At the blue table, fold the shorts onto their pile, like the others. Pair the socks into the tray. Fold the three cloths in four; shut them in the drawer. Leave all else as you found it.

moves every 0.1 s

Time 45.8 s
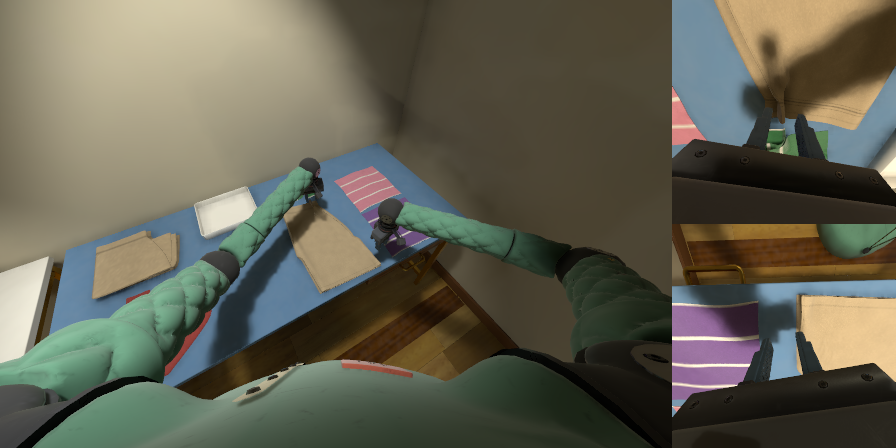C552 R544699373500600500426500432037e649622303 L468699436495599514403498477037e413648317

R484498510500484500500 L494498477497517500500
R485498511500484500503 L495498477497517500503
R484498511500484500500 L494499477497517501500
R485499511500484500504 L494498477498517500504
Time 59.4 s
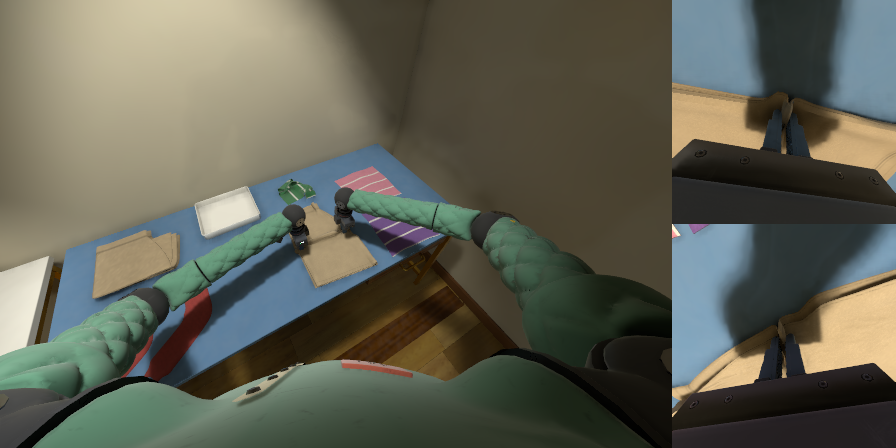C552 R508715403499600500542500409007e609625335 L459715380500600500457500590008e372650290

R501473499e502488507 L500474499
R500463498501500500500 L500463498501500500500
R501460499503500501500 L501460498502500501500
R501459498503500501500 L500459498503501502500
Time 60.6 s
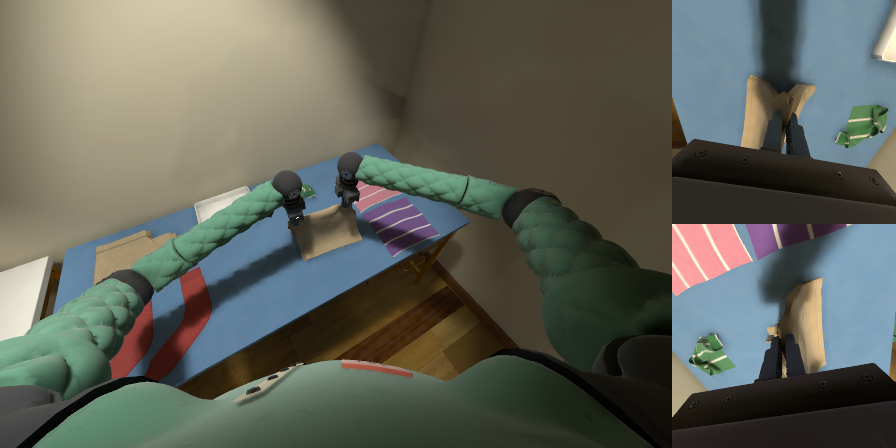C552 R508668402494599513540514410007e624607338 L459668380495599513460486590008e364638297

R502463495505506502500 L497462507505506502500e495481516
R501463495506508502500 L497464509506508502500
R501467496506509502500 L496467511506510502500
R501471495505510501500 L496471512506510502500
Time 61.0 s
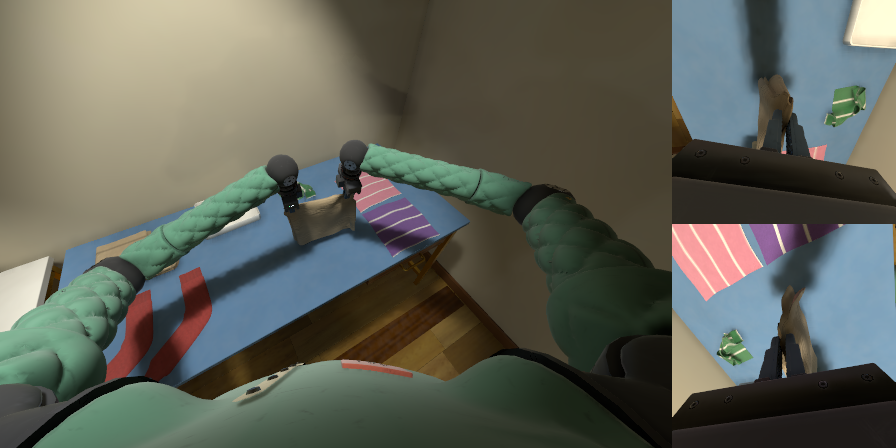C552 R509655401493598521531522407007e628603337 L458655384494598521469479592008e360630303

R501474495505510501500 L496474513506510502500
R501477496505510501500 L497478514505510502500
R501480496505510501500 L497479515505510501500
R501482496505510501500 L498481515505510501500
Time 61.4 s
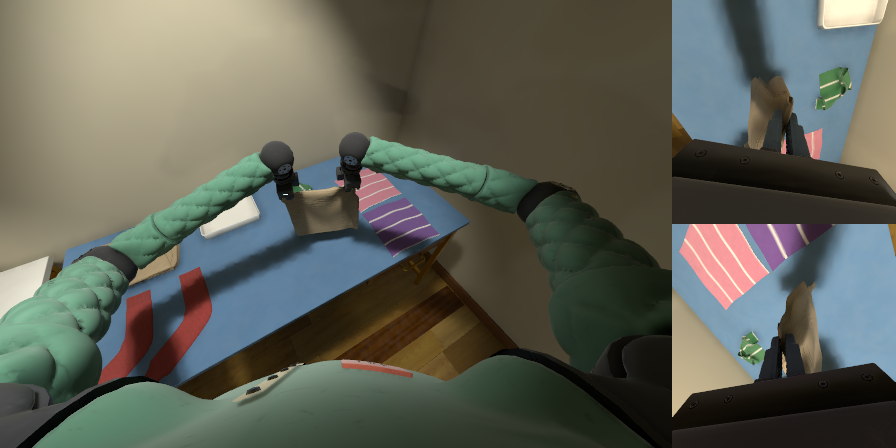C552 R509643399495595530515530406007e629601337 L456644391495595530485470594008e358624306

R501485497504508500500 L498484512504508501500
R500488498503506500500 L499488508503506500500
R500493499 L499493504502504500500
R500496499501501500500 L500496500
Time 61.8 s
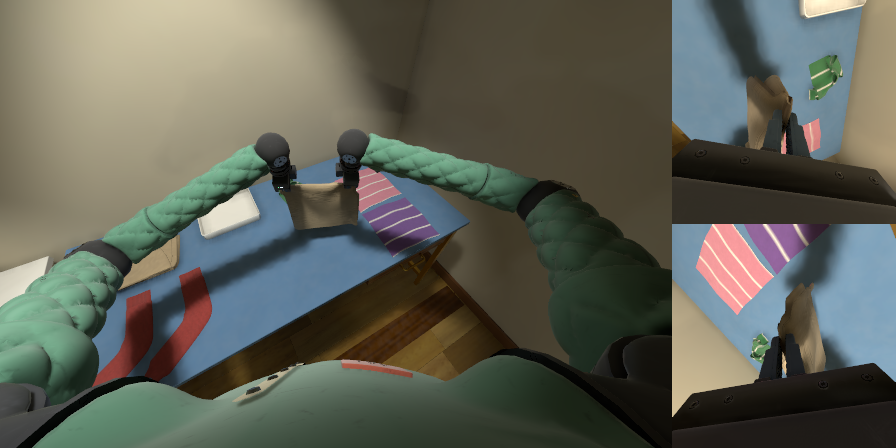C552 R509639399498594534506534406007e629601338 L456640395498594534494466594008e356621308

hold
hold
R501499498
hold
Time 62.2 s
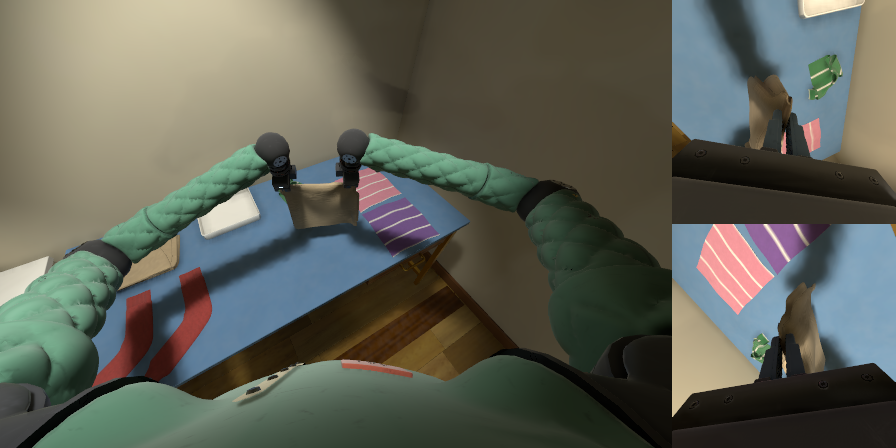C552 R509639399498594534506534406007e629601338 L456639395498594534494466594008e356621308

hold
hold
hold
hold
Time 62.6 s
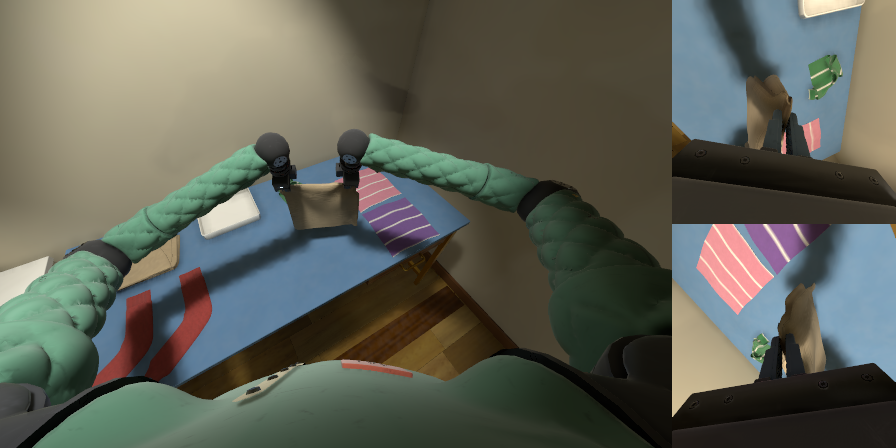C552 R509639398498594534506534406007e629601338 L456639395498594534494466594008e356621308

hold
hold
hold
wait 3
B500501501
